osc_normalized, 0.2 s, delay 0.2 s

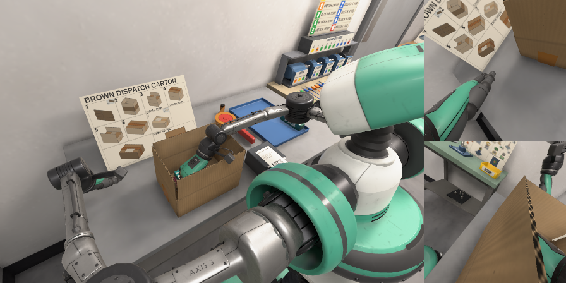R 379 227 44, -14 1 -99, 2 100 0, 39, tips 15 19 124, 23 73 125, 6 73 125, -10 43 56, -22 42 51. L 461 499 83, -21 10 -97, -90 37 23, 30, tips 55 -104 74, 27 -144 97, 5 -153 102, -17 -145 97, -39 -123 85. Base. Camera -10 469 692, 59 -46 -66, -56 -82 7

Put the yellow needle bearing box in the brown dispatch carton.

[0.002, 0.002, -0.004, 0.000, 0.000, 0.000, 0.05, -0.001, -0.015, 0.001, 0.001, 0.011, 0.002, 0.000, 0.012, 0.002, 0.000, 0.000, 0.000, 0.000, 0.000, 0.000, 0.000, 0.000, 0.000, 0.000, 0.000, 0.000, 0.38, 0.000, 0.000, 0.000, 0.000, 0.000, 0.000, 0.000, 0.000, 0.000, 0.000, 0.000, 0.000, 0.000, 0.000, 0.000, 0.000, 0.000, 0.000]
